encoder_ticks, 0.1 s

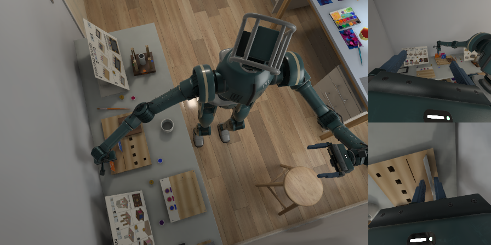R joints 16 66 9 32 -124 84 -60, 260 -764 109, 0 1 -100, 9 -100 -1, 22. L joints 67 30 -18 78 -55 88 -57, 503 140 577, -9 -99 -7, -97 11 -24, 110. Torso joints 501. Base. Camera 561 -428 1571, -29 8 -95, 18 98 3
2230,2800,2149,2408,641,2999,1370,22,2805,2392,1848,2931,1420,3051,1396,110,501,0,0,2048

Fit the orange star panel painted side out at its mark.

2257,2790,2130,2378,631,2981,1356,22,2805,2392,1848,2931,1420,3051,1396,110,501,0,0,2048
